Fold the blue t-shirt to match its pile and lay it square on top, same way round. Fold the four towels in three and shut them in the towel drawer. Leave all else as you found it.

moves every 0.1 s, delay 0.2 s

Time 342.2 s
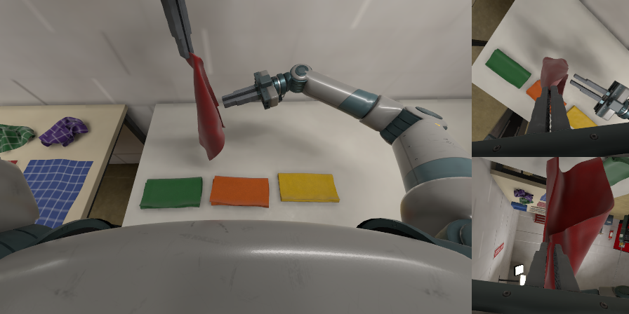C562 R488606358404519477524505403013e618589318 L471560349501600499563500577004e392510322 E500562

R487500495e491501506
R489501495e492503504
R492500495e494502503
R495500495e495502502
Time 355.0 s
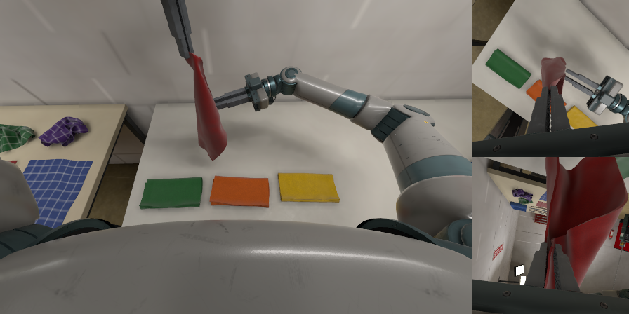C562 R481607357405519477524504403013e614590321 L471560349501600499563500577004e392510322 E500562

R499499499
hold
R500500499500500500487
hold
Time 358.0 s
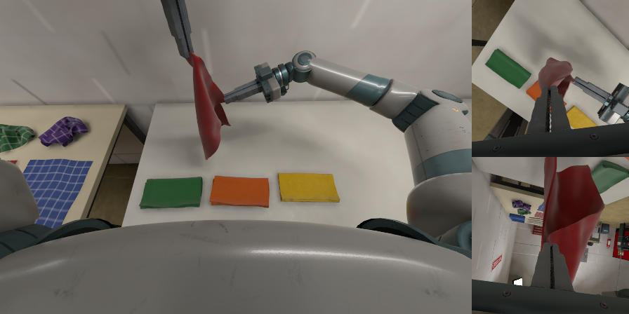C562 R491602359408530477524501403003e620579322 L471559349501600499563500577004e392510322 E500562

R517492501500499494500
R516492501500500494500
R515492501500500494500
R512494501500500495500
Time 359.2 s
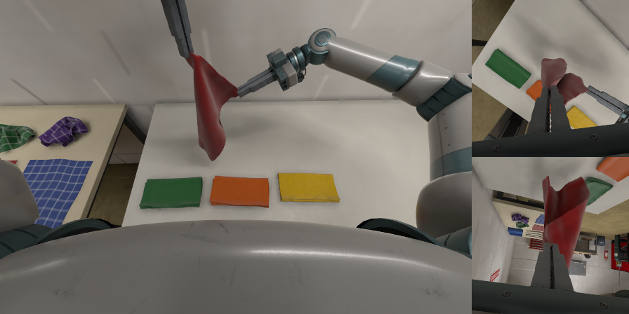C562 R502598360412542477525498403003e626568321 L471559349501600499563500577004e392510322 E500562

R500499499
hold
hold
hold
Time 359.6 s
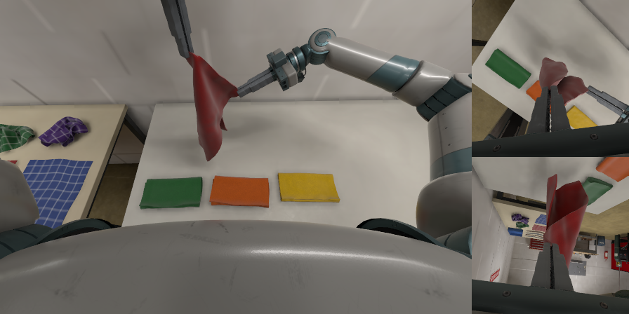C562 R502598360412542477525498403003e626568321 L471559349501600499563500577004e392510322 E500562

hold
hold
hold
hold
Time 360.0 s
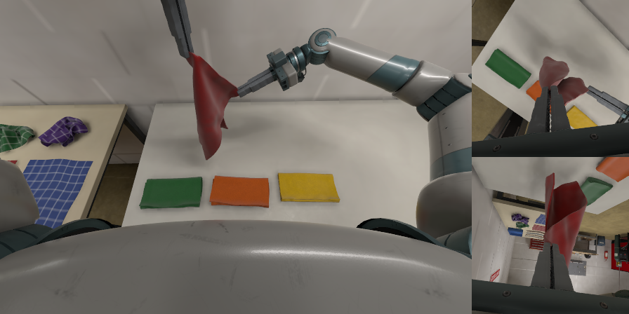C562 R502598361412542477525498403003e626568321 L471559349501600499563500577004e392510322 E500562

hold
hold
hold
hold
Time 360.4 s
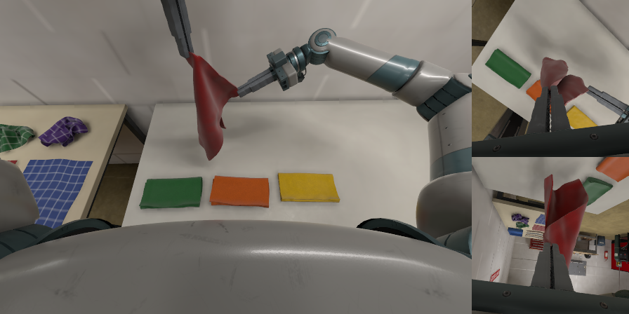C562 R502598361412542477525498403003e626568321 L471559349501600499563500577004e392510322 E500562

hold
hold
hold
hold
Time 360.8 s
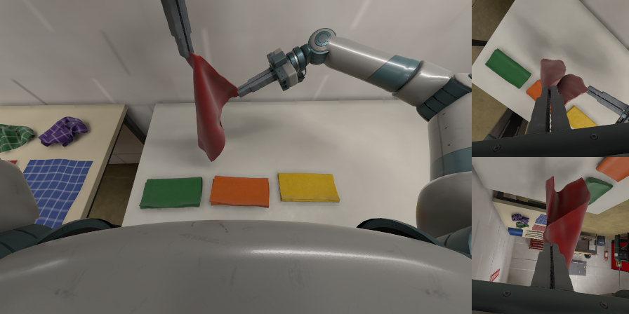C562 R502598361412542477525498403003e626568321 L471559349501600499563500577004e392510322 E500562

hold
hold
hold
hold
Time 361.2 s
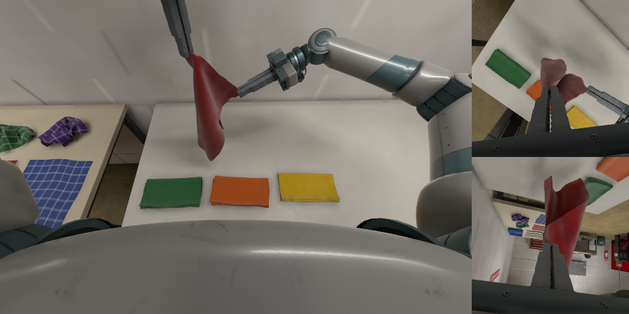C562 R502598361412542477525498403003e626568321 L471559349501600499563500577004e392510322 E500562

hold
hold
hold
hold
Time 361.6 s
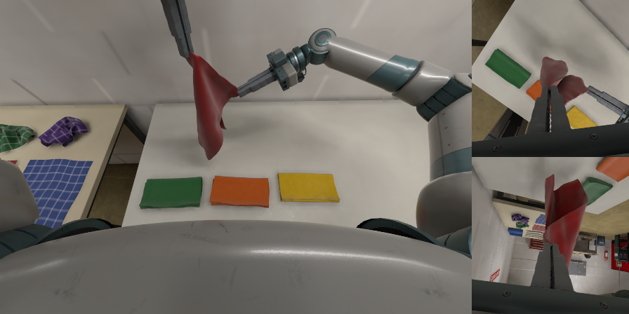C562 R502598361412542477525498403003e626568321 L471559349501600499563500577004e392510322 E500562

hold
hold
hold
hold
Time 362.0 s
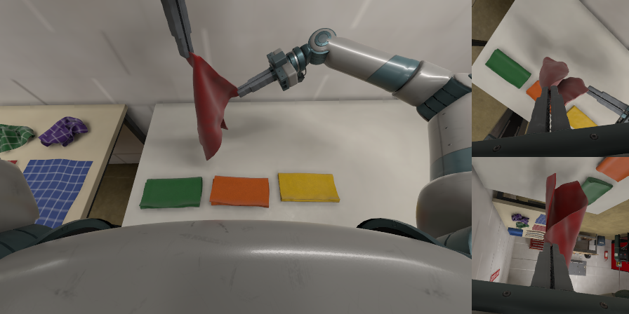C562 R502598361412542477525498403003e626568321 L471559349501600499563500577004e392510322 E500562

hold
hold
hold
hold
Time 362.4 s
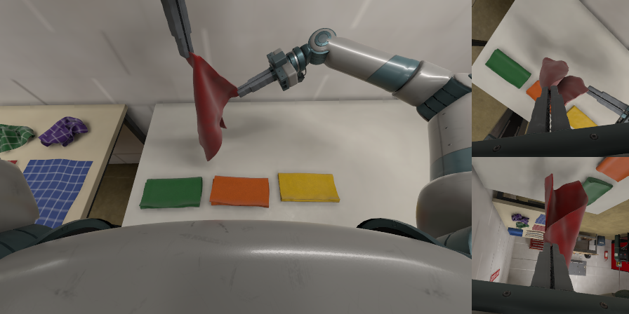C562 R502598361412542477525498403003e626568321 L471559349501600499563500577004e392510322 E500562

hold
hold
hold
hold
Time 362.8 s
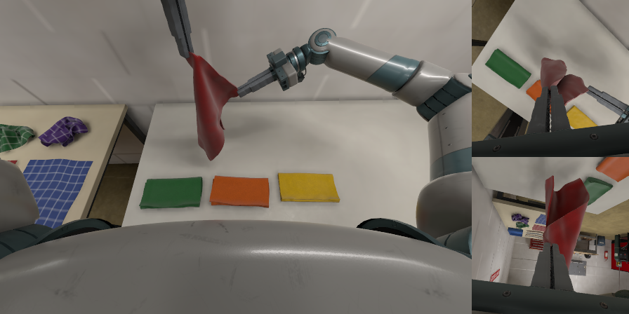C562 R502598361412542477525498403003e626568321 L471559349501600499563500577004e392510322 E500562

hold
hold
hold
hold
hold
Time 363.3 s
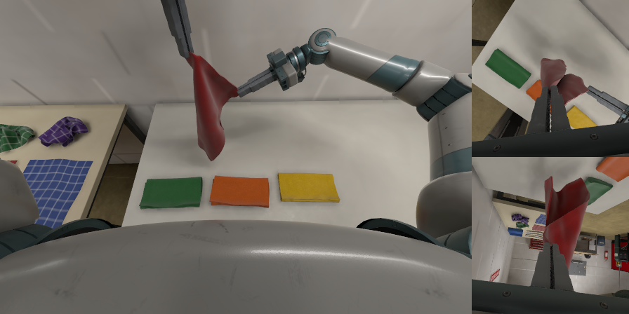C562 R502598361412542477525498403003e626568321 L471559349501600499563500577004e392510322 E500562

hold
hold
hold
hold
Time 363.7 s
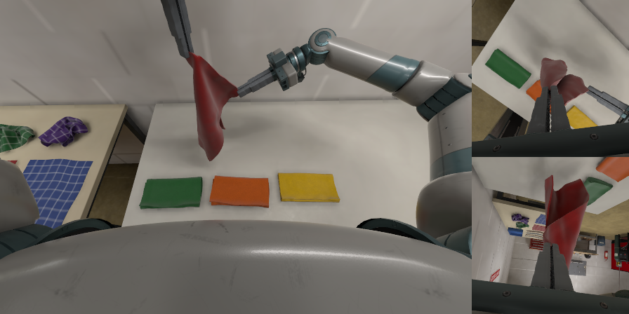C562 R502598361412542477525498403003e626568321 L471559349501600499563500577004e392510322 E500562

hold
hold
hold
hold
